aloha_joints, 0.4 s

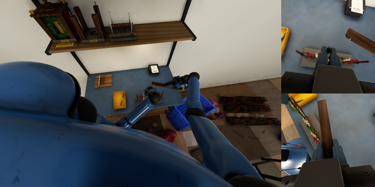R joints -7 40 49 45 -92 -93, 626 7 220, -13 69 -71, 98 18 0, 24. L joints -29 -3 116 -38 -89 54, 498 140 246, 60 38 -71, 54 -84 0, 10. Torso joints 830. Base. Camera 91 27 919, 45 20 -87, 41 -91 0
[-0.512, -0.045, 2.029, -0.671, -1.547, 0.942, 0.11, -0.117, 0.698, 0.860, 0.781, -1.608, -1.625, 0.26, 0.830, 0.000, 0.000, 0.000]

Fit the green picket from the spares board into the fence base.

[-0.512, -0.057, 1.991, -0.670, -1.508, 0.974, 0.00, -0.117, 0.698, 0.859, 0.782, -1.608, -1.625, 0.00, 0.830, 0.000, 0.000, 0.000]
